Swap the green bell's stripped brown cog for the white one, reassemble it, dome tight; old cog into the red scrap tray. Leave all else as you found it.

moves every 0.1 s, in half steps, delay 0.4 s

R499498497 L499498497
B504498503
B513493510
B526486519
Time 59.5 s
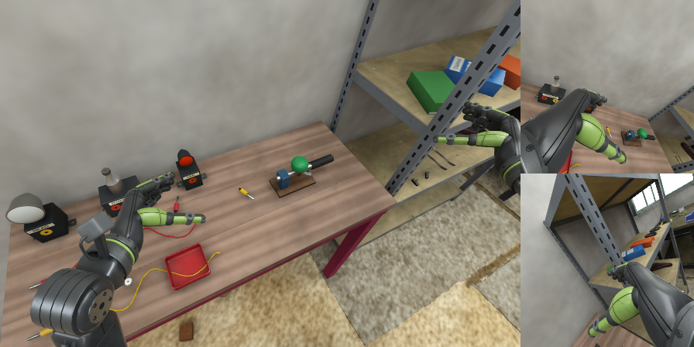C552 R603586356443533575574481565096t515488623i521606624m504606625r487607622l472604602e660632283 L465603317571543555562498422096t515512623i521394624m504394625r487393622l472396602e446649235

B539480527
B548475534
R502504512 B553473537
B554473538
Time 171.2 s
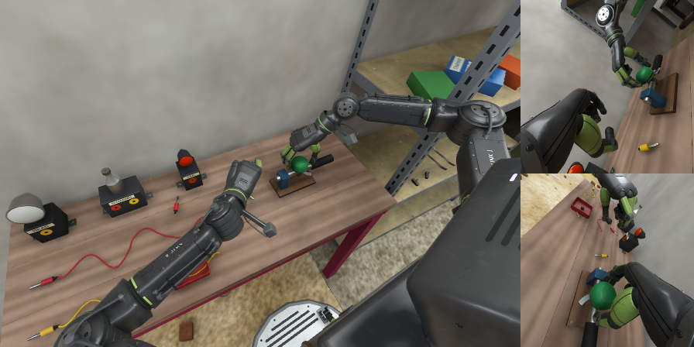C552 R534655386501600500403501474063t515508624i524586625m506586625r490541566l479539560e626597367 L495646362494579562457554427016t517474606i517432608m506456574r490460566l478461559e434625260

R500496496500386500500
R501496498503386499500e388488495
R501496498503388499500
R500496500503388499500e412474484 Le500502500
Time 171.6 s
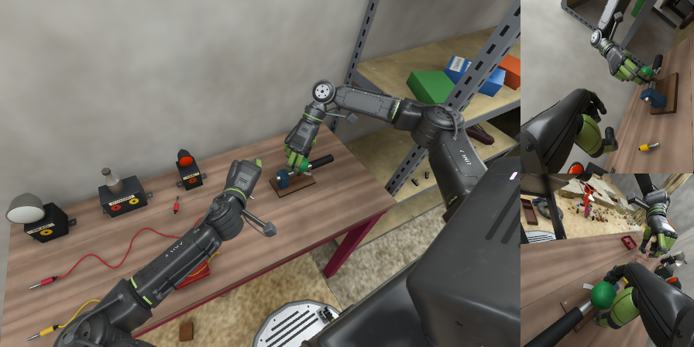C552 R534655386499600500450500413063t515508624i524586625m506586625r490541566l479539560e609604371 L495646362494579561457554427016t517474606i517432608m506456574r490460566l478461559e434625259

R502496501503386499500e427460482
R502494501504392500500e450454485
R503496499503410499500
R503498499501434498500
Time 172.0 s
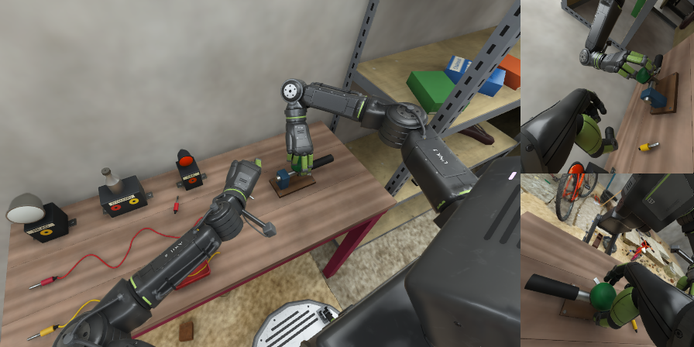C552 R533656386499600499540499408063t515508624i524586625m506586625r490541566l479539560e583601370 L495646362494579562457554427016t517474606i517432608m506456574r490460566l478461559e434625259

R502498501501464498500e491488494
R502498501
hold
hold
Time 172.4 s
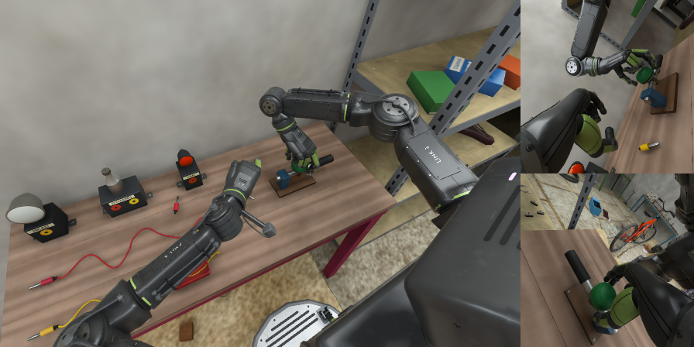C552 R533655386500600500588500453063t515508624i524586625m506586625r490541566l479539560e576594368 L495646362494579562457554427016t517474606i517432608m506456574r490460566l478461559e434625259

Rt500509500i500492500m500492500
R503498499499502502500t500504500i500498500m500499500
Rt500510500i500495500m500496500r500500498l500501498
R501498498502506501500t500504500i500495500m500499500r500499500l500501500
R501498498502528501500i500495500m500499500
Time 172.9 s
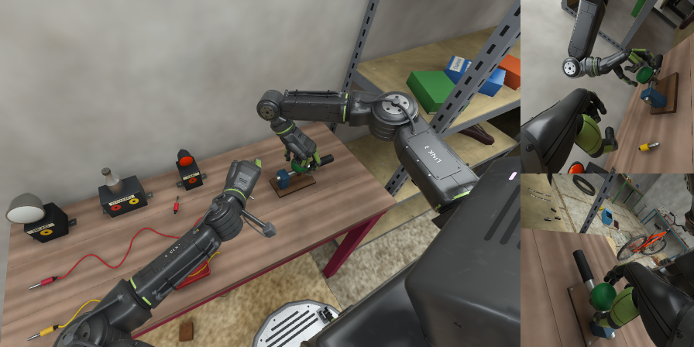C552 R533655386501600500590499457062t515508624i524585625m506585625r490541566l479539560e576593367 L495646362494579562457554427016t517474606i517432608m506456574r490460566l478461559e434625259

R501498496500556500500i500499500m500498500r500500501
R503498499500584500500t501510499i499495500m500494499r500501498l501500498
R503498499500602500500t502519497i499491499m500490498r500500497e533514509
R503500499500610500500t502521496i498489499m500490498r500500497
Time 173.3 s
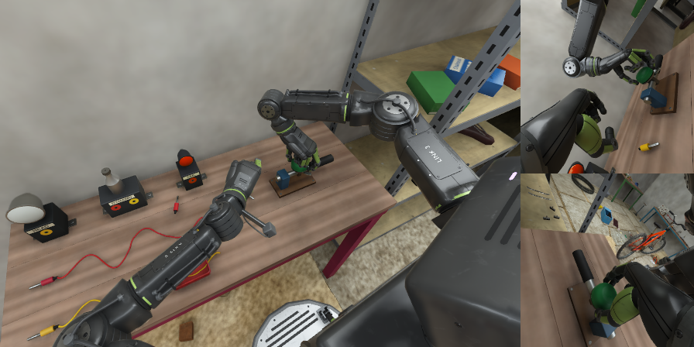C552 R533655386500600500589500455051t515515624i524580625m506582625r490540565l478539559e576593367 L495646362494579562457554427016t517474606i517432608m506456574r490460566l478461559e434625259

R501498498500612500500t502522496i498487498m500489498r500500497l500500497e570506515
R501498498500612500500r500500497
R501498498502612501500r500500497e602494508
R501500498502612501500r500500497l501501498
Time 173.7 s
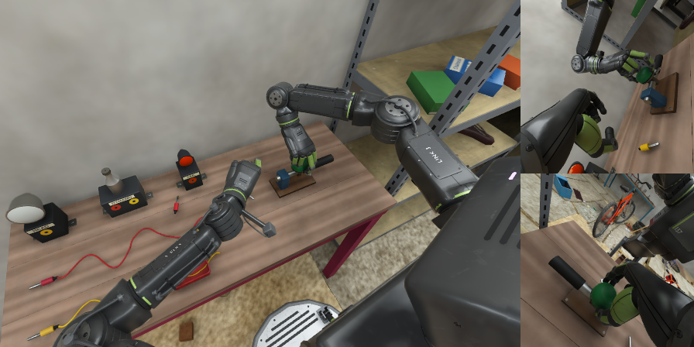C552 R534655386500600500552500414049t515516624i524580626m506580625r490540564l479540558e580596369 L495646362494579562457554427016t517474606i517432608m506456574r490460566l478461559e434625259

R501500498499612502500e608490493
R500498500499612502500r500501497l500501498
R500500500500608500500e588472479
R500500500502598501500l500500498
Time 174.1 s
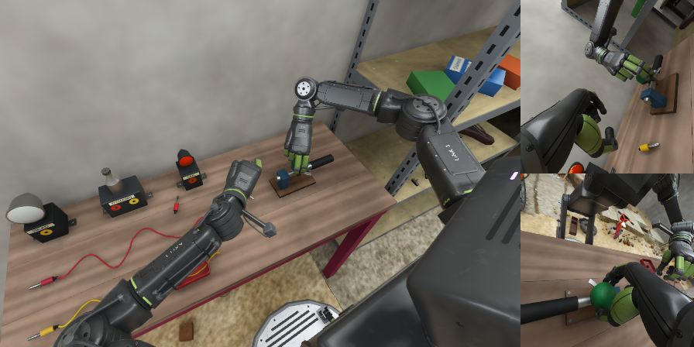C552 R534655386501600500472501404048t515517624i524579625m506580625r491540561l479540555e598596371 L495646362494579562457554427016t517474606i517432608m506456574r490460566l478461559e434625259

R500500500502586501500r499501498l500501498
R499500502500576500500e522448483
R499500502500566500500
R500500500500558500500r500502499
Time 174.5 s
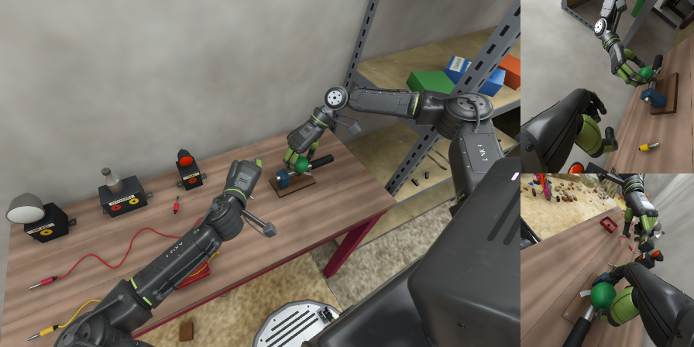C552 R534655386501600500411500455048t515516624i524579625m506579625r491541558l479541553e620592369 L495646362494579562457554427016t517474606i517432608m506456574r490460566l478461559e434625259

R500500500500554500500e487452490
R500500500501554498500e489474496
R500500500501558498500e497506503
R500500500500564500500e498530510
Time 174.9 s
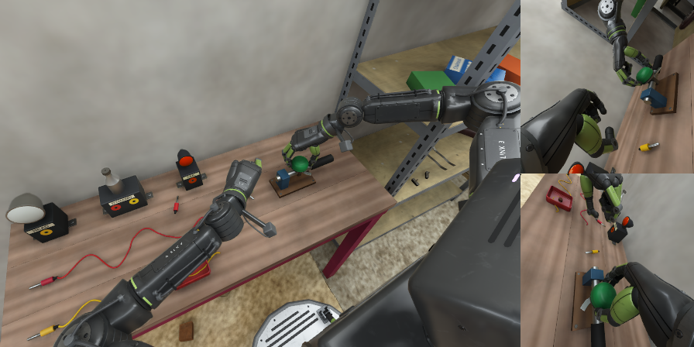C552 R534655386500600500401500510048t516516624i524579625m507579625r490542556l478542551e626582365 L495645362494579562457554427016t517474606i517432608m506456574r490460566l478461559e434625259

R500500500500568500500e494540515
R502500501500578500500e475550520
R502500501501596498500
R501500503501610498500
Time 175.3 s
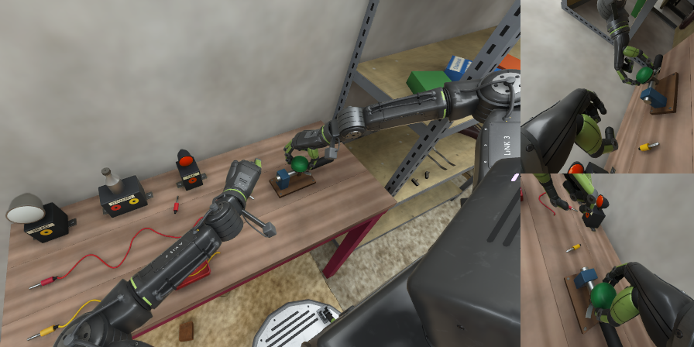C552 R534655386500600500413500548048t516516624i524579625m506579625r490543556l478542551e624577364 L495646362494579562457554427016t517474606i517432608m506456574r490460566l478461559e434625259

R499500502501614498500
R502500501501614498500e392502511
R502500501501614498500e392494502
R502500501501614498500
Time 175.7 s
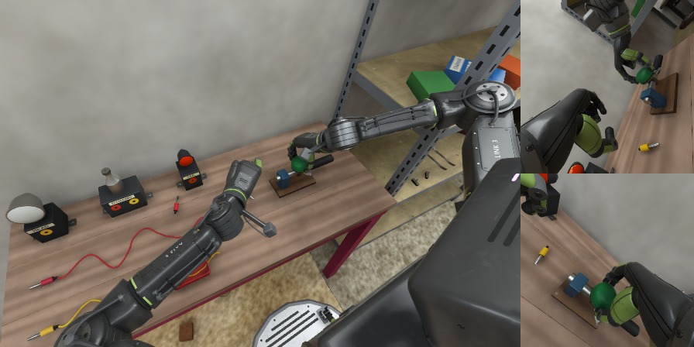C552 R534655386499600499453500588048t516516624i524579625m506579625r490543556l478542551e619585367 L495646362494579562457554427016t517474606i517432608m506456574r490460566l478461559e434625259

R503500499499614497500t502523495i499490498e409506492
R503500499499614497500e416492484
R503500499499614497500e422486480
R503498499498604499500e438490482
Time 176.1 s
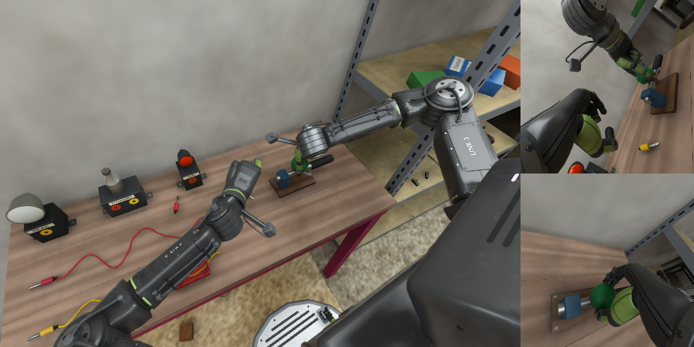C552 R533655386499600500533500594048t515515625i524578625m506578625r490543556l478542551e598584370 L495646362494579562457554427016t517474606i517432608m506456574r490460566l478461559e434625259

R503498499498586499500
R501498498500558500500e475506492
R501498496500526500500t506523496
R501498496497508501500
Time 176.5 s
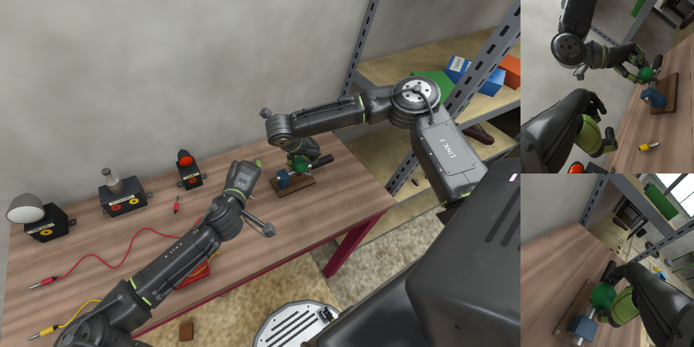C552 R533655386500600501592500539048t513515624i524578625m506578625r490543556l478542551e581583367 L495646362494579562457554427016t517474606i517432608m506456574r490460566l478461559e434625259

R501498498497502501500
hold
Rt502512499i499495500m500495499
R503498499t499500500i500499500m500499500
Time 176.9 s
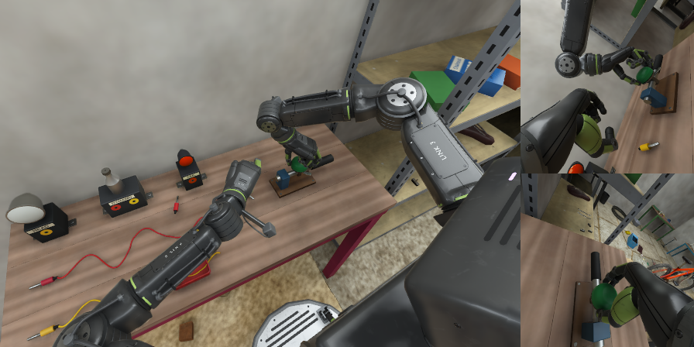C552 R534655386500600501600500496048t513516624i524578625m506579625r490543556l478542551e575583365 L495646362494579562457554427016t517474606i517432608m506456574r490460566l478461559e434625259

R503498499500498500500t500498500i500502500m500502500
Rt500496500i500504500m500504500
R501498498500484500500t501493500i500508500m500508500r500499502l500499501
R501498498500458500500t501493500i500505500m500506500r500496503l500500503
R503498499500430500500t501496500m500503500r500499505l500499504e518474498
R503498499500406500500r500499504l501497504
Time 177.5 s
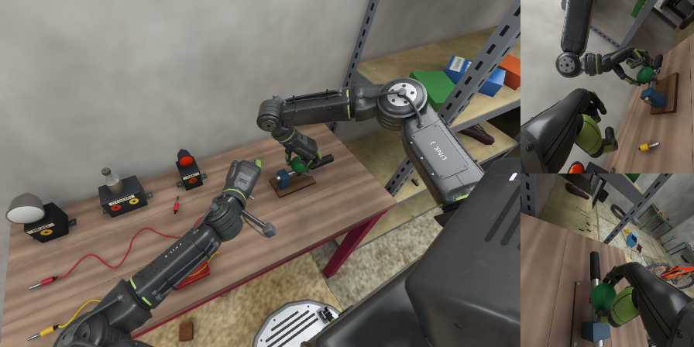C552 R534655386500600500600500496051t514514624i524579625m506580625r490543556l478542551e575583365 L495646362494579562457554427016t517474606i517432608m506456574r490460566l478461559e434625259

R503498499500394500500t500501500m500499500r500500507l501498505
R503498499500390500500e559472504
R503498499500390500500
R501498496498390499500l500500502
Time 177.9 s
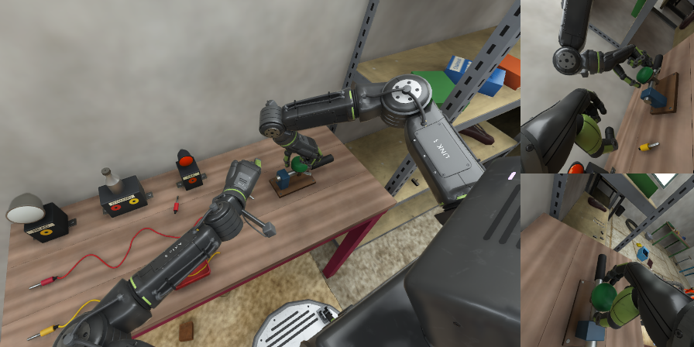C552 R533656386500600500597500525064t515507624i524586625m506587625r490540559l478541554e577580365 L495646362494579562457554427016t517474606i517432608m506456574r490460566l478461559e434625259

R501498496498388499500l500500501e606510510
R503498499499388502500
R503500499499390502500e618540501
R502498501499392502500
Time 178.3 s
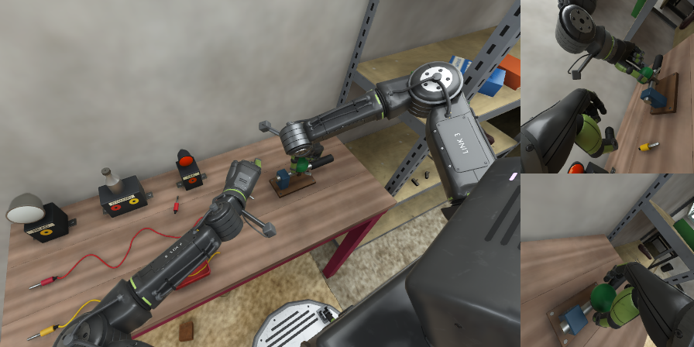C552 R534655386500600500549500587063t515508624i524586625m506586625r490540565l479539559e590574366 L495646362494579562457554427016t517474606i517432608m506456574r490460566l478461559e434625259

R502498501501402503500
R502498501501416503500
R500498500500428500500
R500496500500434500500e517500494
